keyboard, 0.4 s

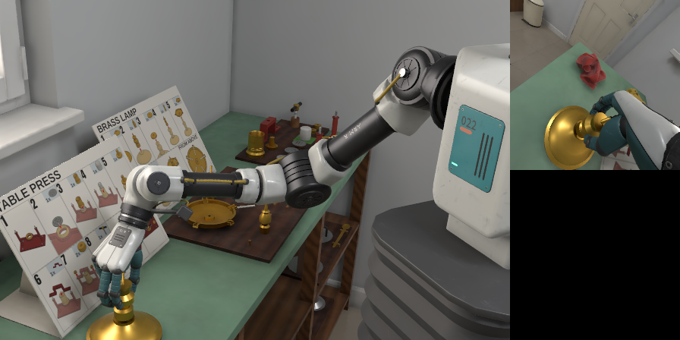R -218 735 995, 0 100 0, -44 0 -90, 37, tips 14 21 124, 24 72 125, 6 73 125, -10 43 56, -22 42 51. Base. Camera 834, 2 41 91, 100 -5 0

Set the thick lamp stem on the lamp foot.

> e26 x15 thumb -1 -7 3 index 1 2 1 middle 0 1 1
